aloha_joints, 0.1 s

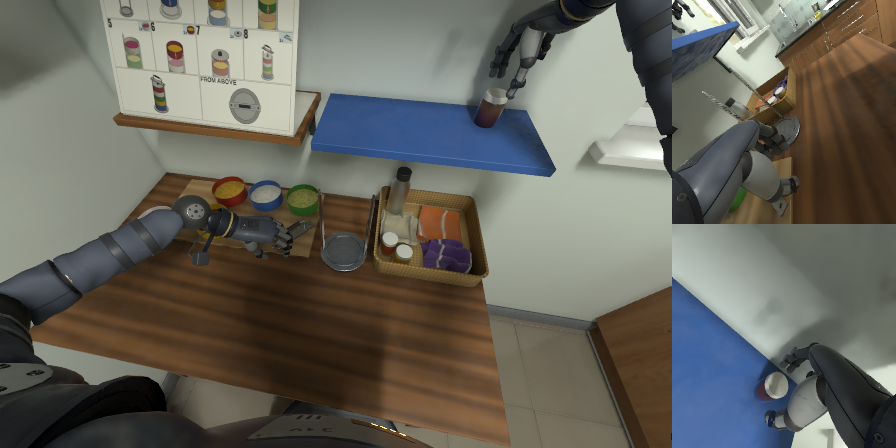R joints 87 32 -50 71 56 -90 23, 694 -238 470, 3 1 -100, 100 8 3, 65, tips 15 6 124, 24 87 126, 7 87 125, -10 40 66, -22 39 59. L joints 25 59 -44 102 98 -50 -58, 458 218 113, 6 -17 -98, -29 94 -18, 40, tips 15 -20 125, 21 -75 125, 4 -75 125, -13 -75 122, -28 -77 109. Torso joints 794. Base. Head 8 52. Camera 125 11 698, 61 9 -79, 14 -99 0
[0.442, 1.027, -0.762, 1.774, 1.711, -0.881, -1.005, 0.42, 0.015, -0.020, 0.125, 0.021, -0.075, 0.125, 0.004, -0.075, 0.125, -0.013, -0.075, 0.122, -0.028, -0.077, 0.109, 1.514, 0.558, -0.873, 1.244, 0.972, -1.563, 0.403, 0.68, 0.015, 0.006, 0.124, 0.024, 0.087, 0.126, 0.007, 0.087, 0.125, -0.010, 0.040, 0.066, -0.022, 0.039, 0.059, 0.794, 0.000, 0.000, 0.000, 0.140, 0.908]

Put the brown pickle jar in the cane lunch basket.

[0.442, 1.028, -0.762, 1.774, 1.712, -0.881, -1.005, 0.42, 0.015, -0.020, 0.125, 0.021, -0.075, 0.125, 0.004, -0.075, 0.125, -0.013, -0.075, 0.122, -0.028, -0.077, 0.109, 1.550, 0.501, -0.884, 1.099, 0.967, -1.544, 0.333, 0.69, 0.015, 0.007, 0.124, 0.024, 0.086, 0.126, 0.007, 0.086, 0.125, -0.010, 0.040, 0.066, -0.021, 0.039, 0.059, 0.794, 0.000, 0.000, 0.000, 0.142, 0.908]
